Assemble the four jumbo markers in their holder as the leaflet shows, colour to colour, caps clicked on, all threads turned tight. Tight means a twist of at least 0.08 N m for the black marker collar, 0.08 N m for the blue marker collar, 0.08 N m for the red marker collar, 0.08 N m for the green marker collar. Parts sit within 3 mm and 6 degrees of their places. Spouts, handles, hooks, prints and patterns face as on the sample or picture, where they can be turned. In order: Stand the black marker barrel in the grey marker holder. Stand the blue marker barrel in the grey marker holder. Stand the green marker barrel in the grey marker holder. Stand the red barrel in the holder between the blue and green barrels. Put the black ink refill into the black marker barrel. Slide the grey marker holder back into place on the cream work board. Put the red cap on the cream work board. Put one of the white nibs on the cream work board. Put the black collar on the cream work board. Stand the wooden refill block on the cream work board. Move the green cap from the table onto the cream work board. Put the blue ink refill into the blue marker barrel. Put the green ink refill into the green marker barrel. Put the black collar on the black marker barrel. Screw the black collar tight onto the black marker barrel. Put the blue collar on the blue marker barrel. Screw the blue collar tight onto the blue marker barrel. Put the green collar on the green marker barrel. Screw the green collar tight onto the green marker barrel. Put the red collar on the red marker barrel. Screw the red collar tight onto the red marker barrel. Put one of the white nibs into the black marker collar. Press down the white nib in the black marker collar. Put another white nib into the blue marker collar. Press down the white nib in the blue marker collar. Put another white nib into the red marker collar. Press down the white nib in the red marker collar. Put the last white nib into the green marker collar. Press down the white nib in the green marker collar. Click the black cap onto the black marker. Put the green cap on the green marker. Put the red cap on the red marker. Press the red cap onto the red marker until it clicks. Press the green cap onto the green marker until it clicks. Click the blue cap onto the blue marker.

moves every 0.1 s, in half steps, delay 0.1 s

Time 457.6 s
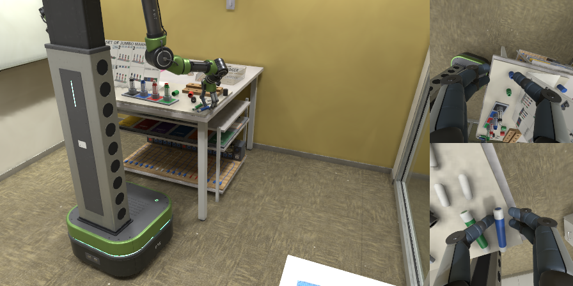C527 R493662689500600500576500435024t500479645i512520646m488520646e439583630 L279606759500600500521500598039t500529646i512473647m488473647e328583682

Rm500495500
Rt500504500i500496500m500495500
Rt500504500i500496500m500495500
Rt500505500m500495500
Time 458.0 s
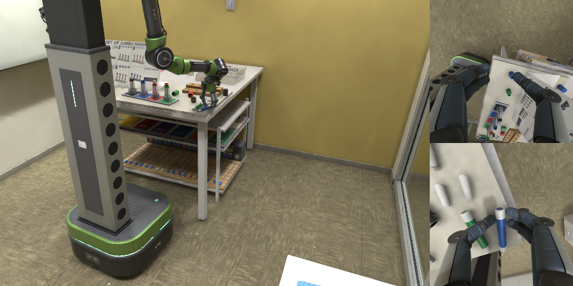C527 R493662690500600500576500435018t500482645i512516646m488516647e439583630 L279606759500600500521500598039t500529646i512473647m488473647e328583682

Rt500502500i500496500m500495500
Ri500499500m500499500
Rt500505498i500497499m500497499
Rt500509497i500495498m500495498
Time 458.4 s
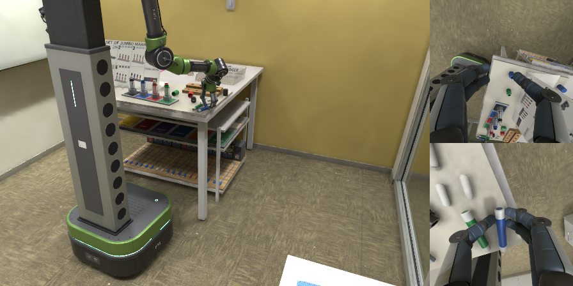C527 R493662690500600500576500435014t500482646i512514647m488513647e439583630 L279606759500600500521500598039t500529646i512473647m488473647e328583682

R501494498t500510496m500494497
R502476501i500494498
R508452512498496501500m500493498
R514430527494490502500
